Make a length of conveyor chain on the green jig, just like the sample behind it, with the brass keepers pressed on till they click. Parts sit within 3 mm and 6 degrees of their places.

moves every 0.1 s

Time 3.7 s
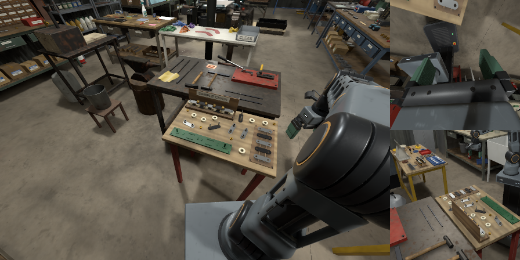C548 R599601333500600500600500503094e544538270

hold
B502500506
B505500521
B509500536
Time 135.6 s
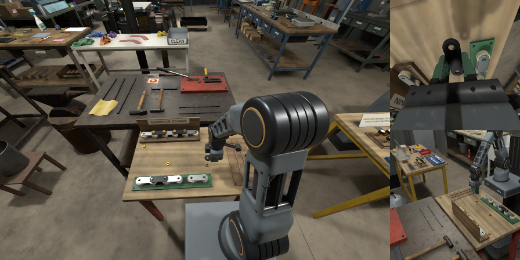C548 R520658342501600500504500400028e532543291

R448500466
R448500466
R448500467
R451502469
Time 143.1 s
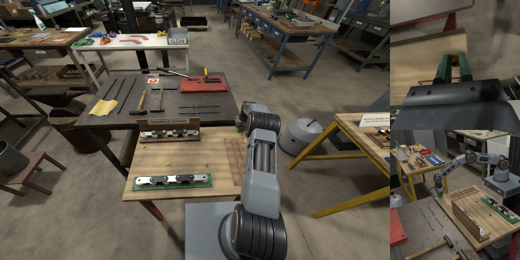C548 R576680408500600500600500503017e557591335

hold
hold
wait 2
R500488500
R500474500
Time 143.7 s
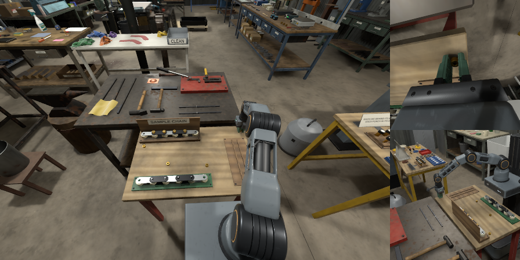C548 R576678407500600500600500503016e557590334

R499458499
R494451496
R478460485
R461476474
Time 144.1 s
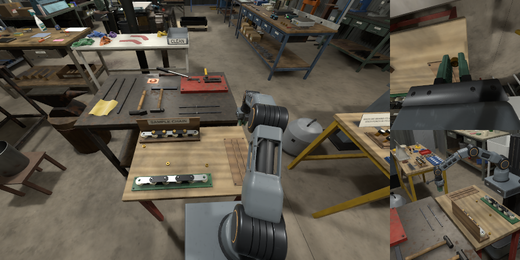C548 R572660405500600501600500503016e553577329

R452490467
R449497464499500500500
R448500464
R447500464
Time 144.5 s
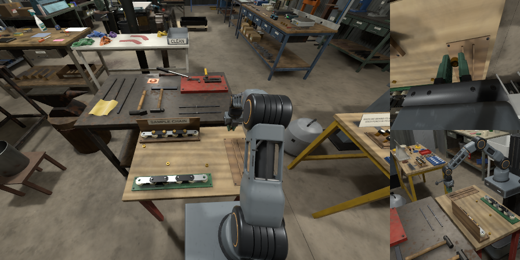C548 R550658390500600500600500503016e543562319

R447500464
R447500463
R447501464
R447501464
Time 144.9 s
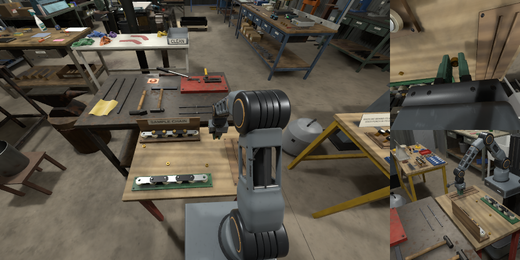C548 R527658375500600500600500503016e533553310

R447500464
R447500464
R447501464
R447501464
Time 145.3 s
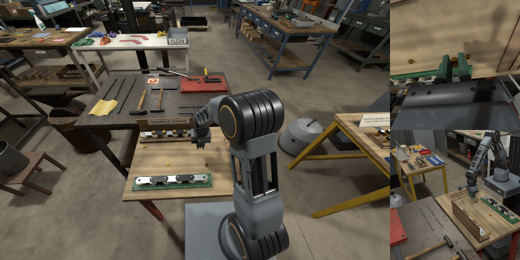C548 R503658360500600500600500503016e524549302

R447500464
R447500464
R447500465
R447501465
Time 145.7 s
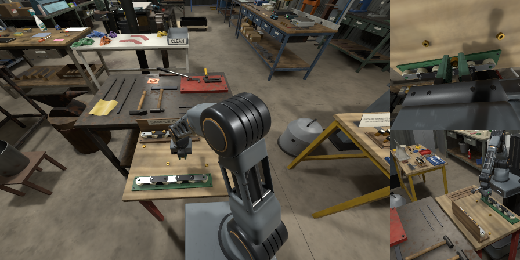C548 R480658344500600500600500503016e515548295

R446501464500500500500
R447501464
R447500465
R450501467
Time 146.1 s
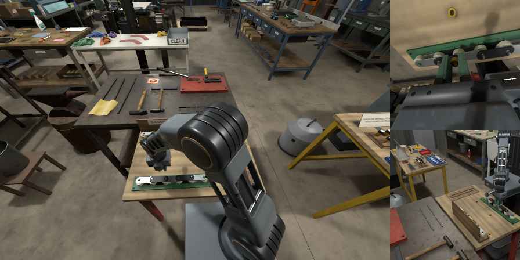C548 R457658329501600501600499503016e505550289

R463508475
R479514486
R491511495
hold
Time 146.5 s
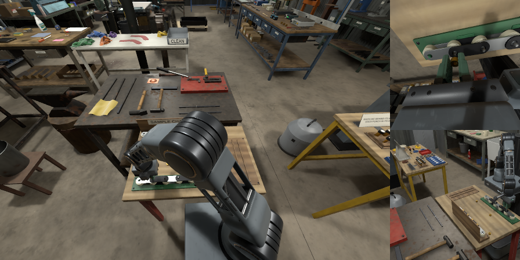C548 R446662322500600500600500503016e498553288

hold
hold
hold
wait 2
R500506500
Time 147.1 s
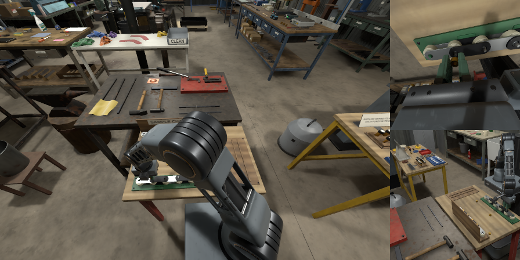C548 R446662322500600500600500503016e498553288

R501511500
R501511500
R501508500
R500507500
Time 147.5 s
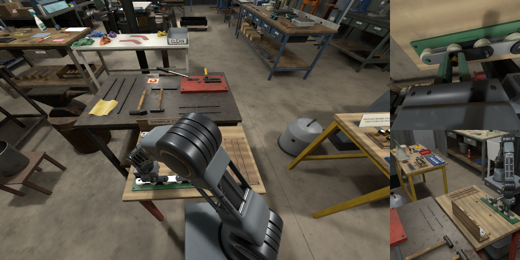C548 R446667322500600500600500503016e496555290

R500507500
R500506500
R500504500
R500504500
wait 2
R500501500
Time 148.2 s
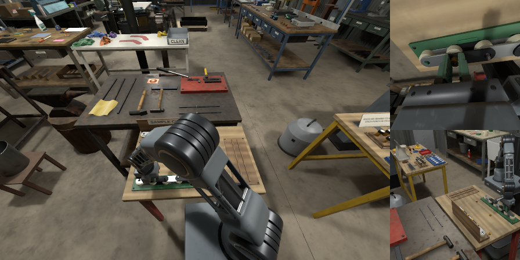C548 R446668322500600500600500503016e495556290

R500499500
R500498500
hold
hold
R500499500
R500500500500500500515
R500501500500500500511
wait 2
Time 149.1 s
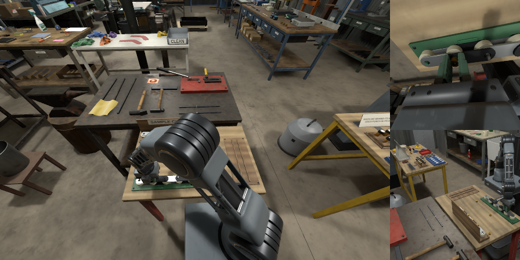C548 R446668322500600500600500503018e495556290

hold
hold
R500498501
R501489502
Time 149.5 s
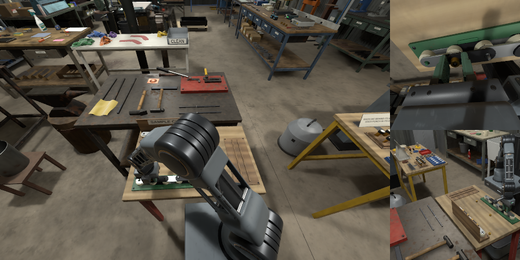C548 R446668322500600500600500503027e495556290

R503480506500500500505
R513482523
R523490542
R529496551
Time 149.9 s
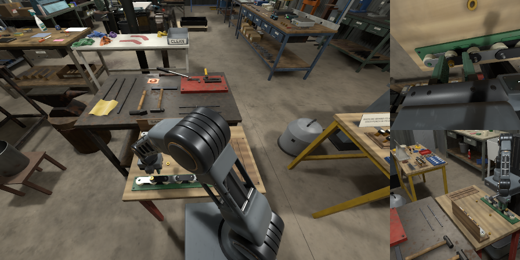C548 R452661332500600500600500503032e500554293

R528500550
R520508536
R511514520
R505510507
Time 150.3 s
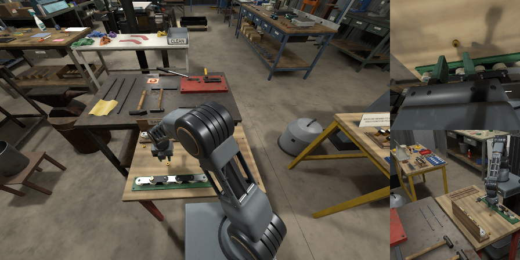C548 R461664347500600500600500503032e503557301

R502503502
hold
hold
hold
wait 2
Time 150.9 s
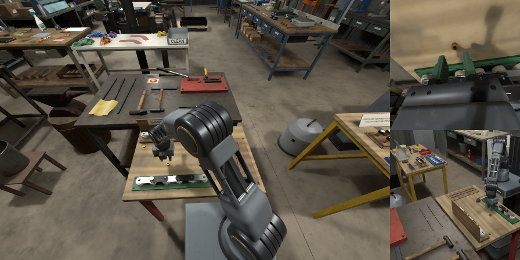C548 R461665348500600500600500503032e503557301

R499509500
R499519500
R500529500
R500533500
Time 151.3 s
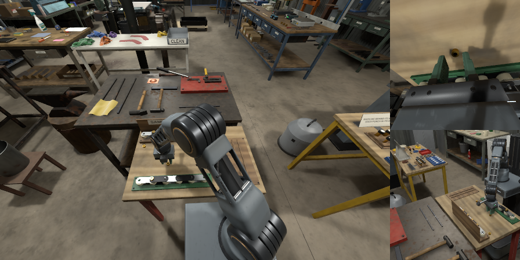C548 R461674348500600500600500503032e500561304

R500526500
R500516499
R501506499500500500500
hold
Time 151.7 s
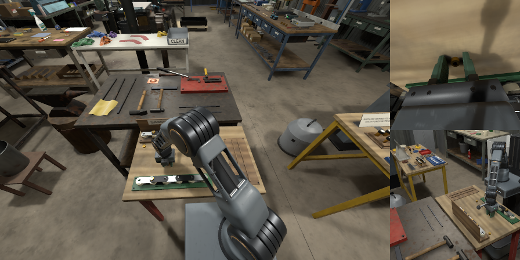C548 R461680348500600500600500503032e497565307

R500500500500500500476
R500500500
hold
hold
hold
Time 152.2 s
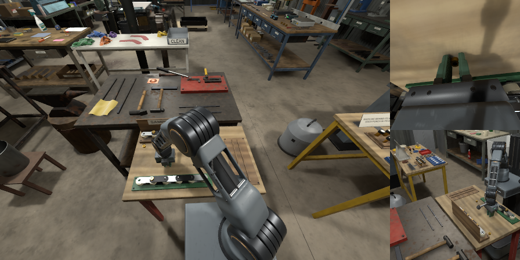C548 R461680348500600500600500503017e497565307

hold
hold
hold
R500490500
R500478500
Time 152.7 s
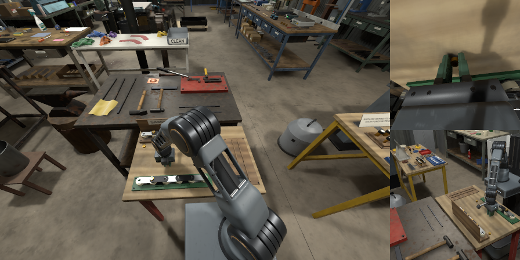C548 R461677348500600500600500503016e498564306

R500462500
R500454496
R501458480
R502471462
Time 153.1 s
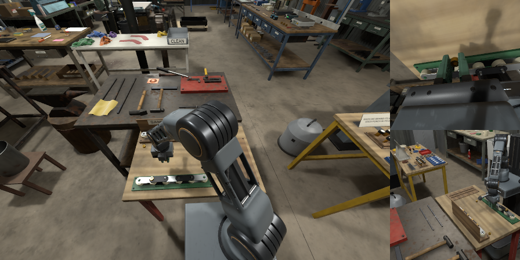C548 R461660342500600500600500503016e504554298

R502486450
R503497448
R502508461
R501514478
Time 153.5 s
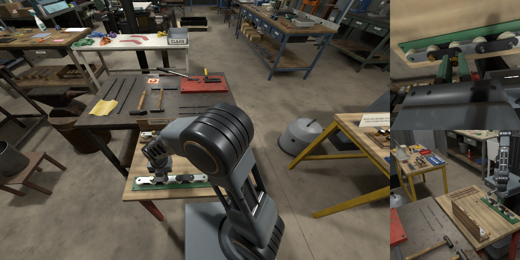C548 R462660323500600501600500503016e507548287

R501511492
hold
hold
hold
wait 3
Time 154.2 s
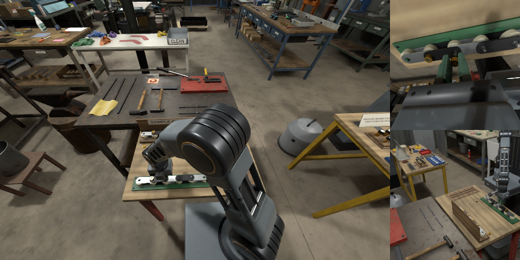C548 R462662322500600500600500503016e506548287

R500506500
R500511500
R500511500
R500509500
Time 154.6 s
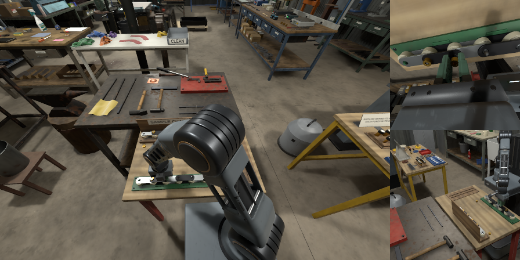C548 R462665322500600500600500503016e504550289

R500507500
R500506500
R500506500
R500505500
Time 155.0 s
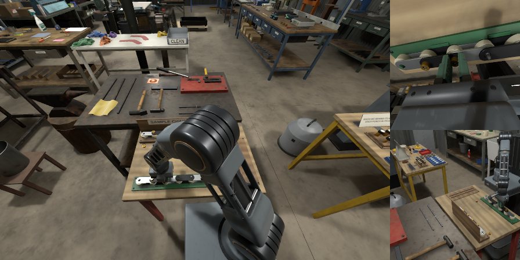C548 R462668322500600500600500503016e503551290

hold
hold
R500501500
R500498500
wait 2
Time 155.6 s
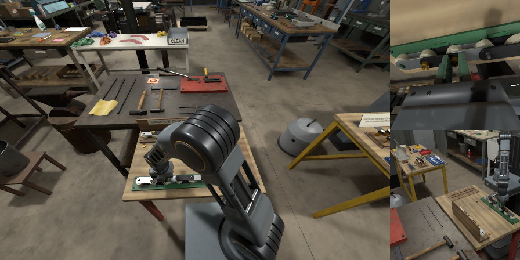C548 R462668322500600500600500503016e503551290

hold
R501488500
R505477500
R524475501
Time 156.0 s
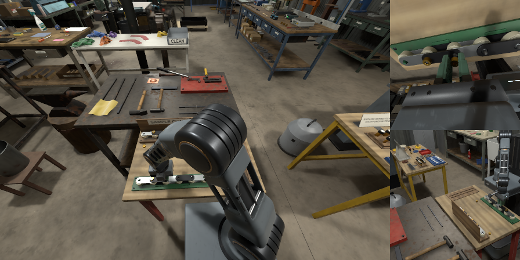C548 R463663322500600500600500503016e506548288

R541483502
R537497502
R523510501
R510510501
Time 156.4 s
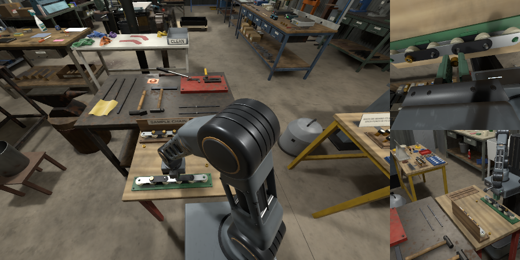C548 R477661323500600500600500503016e514544286

R504504500
hold
hold
hold
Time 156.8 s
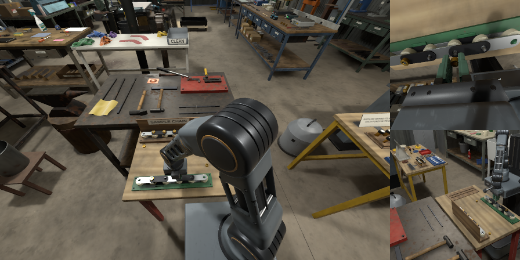C548 R478662323500600500600500503016e514544286

hold
hold
R500506501
R500512501
R500512501
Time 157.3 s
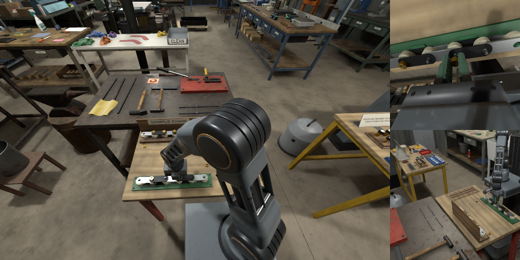C548 R478665323500600500600500503016e513546287

R500509500
R500507500
R500506500
R500506500
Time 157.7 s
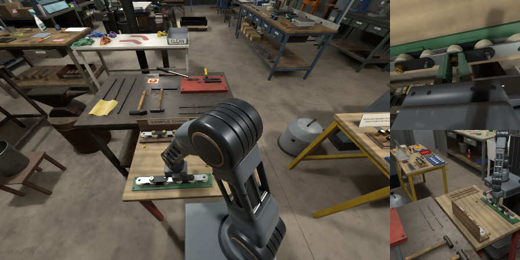C548 R478668323500600500600500503016e511547290

R500505500
R500503500
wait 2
R500500500
R500498500
hold
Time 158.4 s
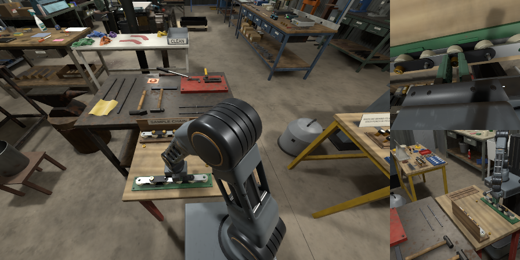C548 R478668323500600500600500503016e511547290

R500498500
hold
hold
hold
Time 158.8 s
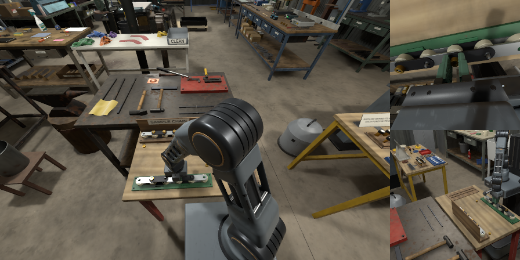C548 R478668323500600500600500503016e511547290

R501488500
R505477500
R524476501
R541483502
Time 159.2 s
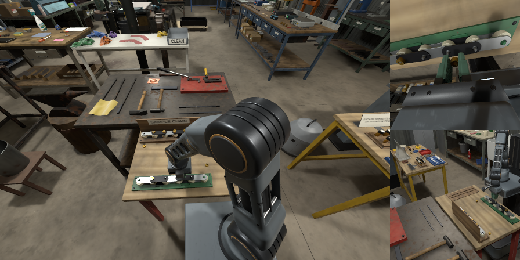C548 R485659323500600500600500503016e518543285

R537498502
R523510501
R510510500500499499500
R504504500
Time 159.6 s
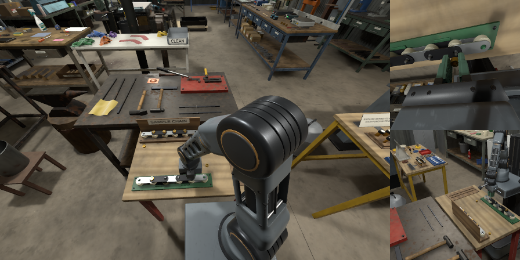C548 R494662323500600500600500504016e522542284

hold
hold
hold
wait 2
R500506500
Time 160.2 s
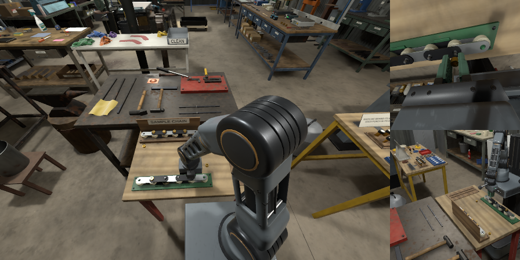C548 R494662323500600500600500504016e522542284

R500512500
R500512501
R500509500
R500507500
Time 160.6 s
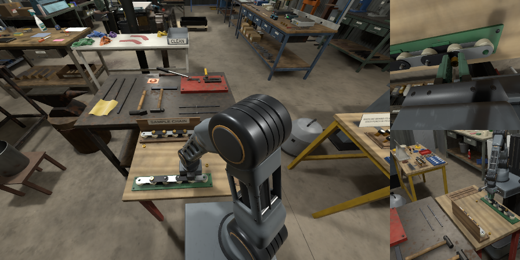C548 R494667323500600500600500504016e519544288

R500506500
R500505500
R500504500
R500504500
hold
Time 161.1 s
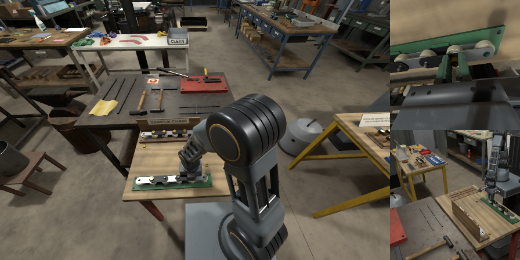C548 R494668324500600500600500504016e518545290

hold
R499501500
R499498500
hold
R500498500
hold
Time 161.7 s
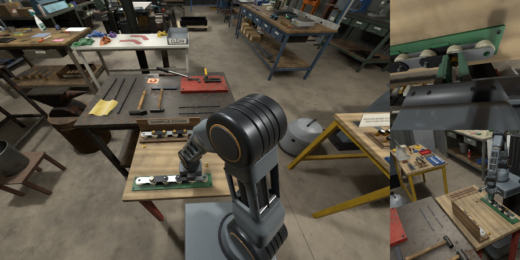C548 R494668323500600500600500504016e518544289

hold
R500499500
R500500500500500500515
R500500500500500500511
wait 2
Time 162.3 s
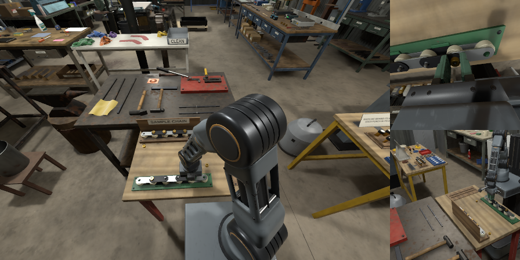C548 R494668323500600500600500504027e518544289

R500499500
R501490501
R505481505500500500505
R519482519
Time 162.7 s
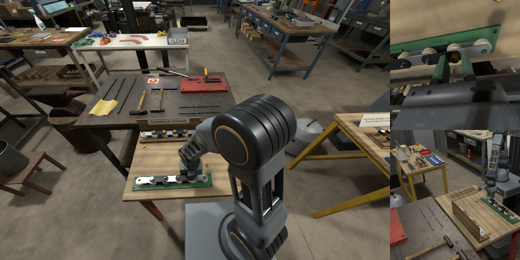C548 R495664324500600500600500504027e521543286

R533489535
R540496543
R540500541
R530508529
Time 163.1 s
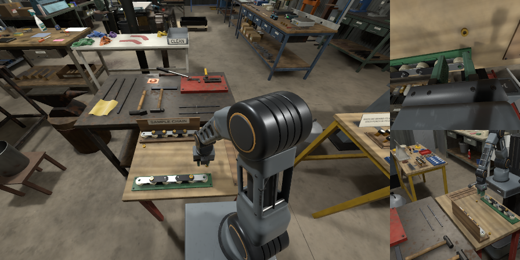C548 R511661341500600500600500504032e528544292

R517514517
R506511507
hold
hold
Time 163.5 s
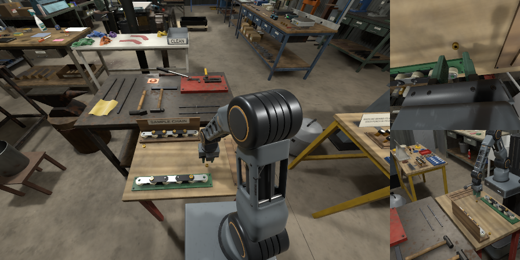C548 R515665345500600500600500504032e528546297

hold
hold
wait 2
R501509500
R501519500
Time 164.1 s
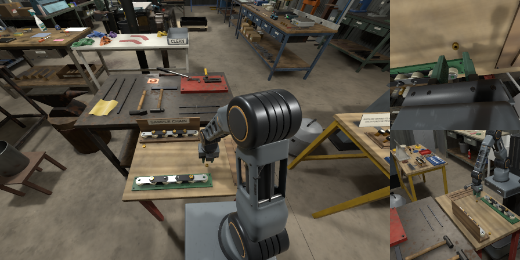C548 R515666345500600500600500504032e528546299

R501528501
R501532501
R501526500
R500515500
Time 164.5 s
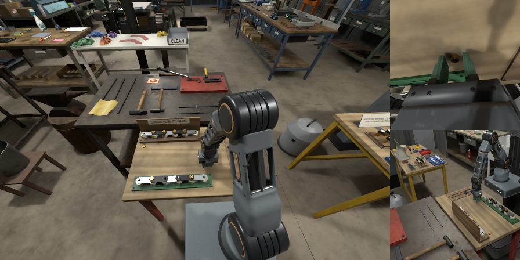C548 R515679345500600500600500504032e525553308

R500507499
R500502500
hold
R500499500500500500475
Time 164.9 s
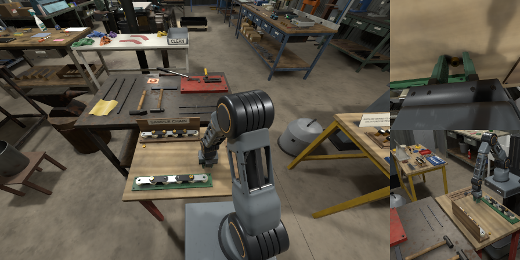C548 R515680345500600500600500504032e525554309

hold
hold
hold
hold
